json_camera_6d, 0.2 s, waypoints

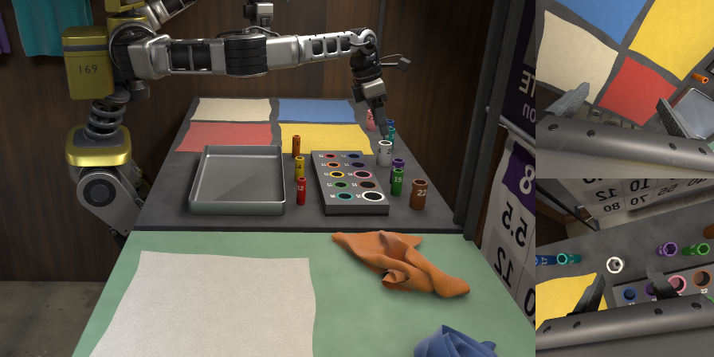R 276 -130 1227, 33 86 39, -1 42 -91, 67. L -24 -385 1461, -1 91 42, 27 41 -87, 110. Base. Camera 507, 1 -91 -42
{"right": {"position": [0.276, -0.130, 1.227], "rotation": [0.945, -0.292, -0.145, -0.010, 0.420, -0.908], "gripper": 0.067}, "left": {"position": [-0.024, -0.385, 1.461], "rotation": [0.961, -0.104, 0.254, 0.275, 0.406, -0.871], "gripper": 0.110}, "base": [0.000, 0.000, 0.000]}

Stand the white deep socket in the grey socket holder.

{"right": {"position": [0.290, -0.124, 1.244], "rotation": [0.945, -0.299, -0.130, 0.008, 0.420, -0.908], "gripper": 0.060}, "left": {"position": [-0.024, -0.385, 1.460], "rotation": [0.961, -0.104, 0.255, 0.275, 0.406, -0.872], "gripper": 0.110}, "base": [0.000, 0.000, 0.000]}
